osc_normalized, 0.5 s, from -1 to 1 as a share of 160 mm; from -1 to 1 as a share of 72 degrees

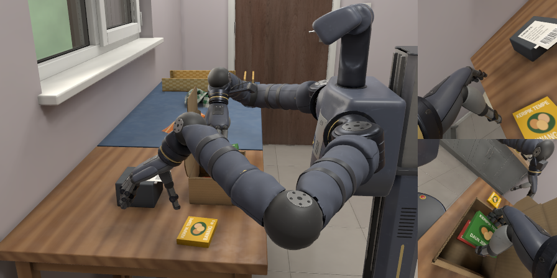R 394 -66 906, -1 0 -100, -1 100 0, 75, tips 16 3 125, 21 93 126, 4 93 125, -13 87 122, -28 90 109. L 534 260 892, 0 0 -100, -99 12 0, 96, tips 15 12 123, 21 -106 124, 4 -106 125, -13 -107 122, -28 -104 103. Base. Camera 294 1116 1368, 11 -93 -34, -99 -11 -1

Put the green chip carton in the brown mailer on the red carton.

[0.026, 0.085, -0.028, 0.000, -0.004, 0.000, -0.26, 0.000, 0.000, 0.000, 0.000, 0.000, 0.000, 0.000, 0.000, 0.000, 0.000, 0.000, 0.000, 0.000, 0.000, 0.000, 0.000, 0.000, 0.000, 0.000, 0.000, 0.000, -1.00, 0.000, 0.000, 0.000, 0.000, 0.000, 0.000, 0.000, 0.000, 0.000, 0.000, 0.000, 0.000, 0.000, 0.000, 0.000, 0.000, 0.000, 0.000]
